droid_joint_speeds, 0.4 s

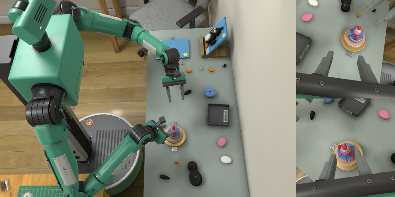R joints 9 37 -23 126 -139 71 0, 516 -178 139, 50 43 -75, 65 -76 1, 40. L joints 40 23 -50 102 -115 72 -27, 562 -22 161, 9 -65 -75, -99 -14 0, 52. Torso joints 727. Base. Camera 597 -815 1521, -11 50 -86, 99 2 -11

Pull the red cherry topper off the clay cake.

[0.04, -0.09, -0.08, -0.13, -0.07, -0.06, -0.04, 0.64, 0.00, 0.00, 0.00, 0.00, 0.00, 0.00, 0.00, 0.52, 0.000, 0.000, 0.000, 0.000]
